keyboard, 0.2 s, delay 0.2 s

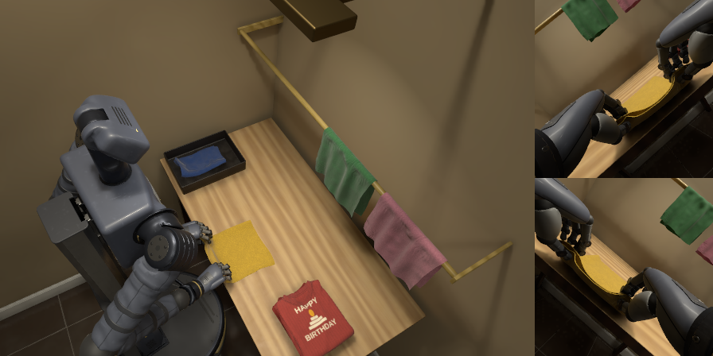R -110 1405 586, 37 86 36, 62 -52 60, 0, tips 16 44 122, 21 58 125, 5 58 124, -13 54 122, -28 55 109. L -180 1403 713, 50 86 13, -83 52 -21, 0, tips 16 -42 122, 22 -57 125, 4 -58 124, -12 -54 121, -28 -56 109. Base. Camera 2248, 3 81 59, 100 -4 0

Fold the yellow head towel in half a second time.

L> x1
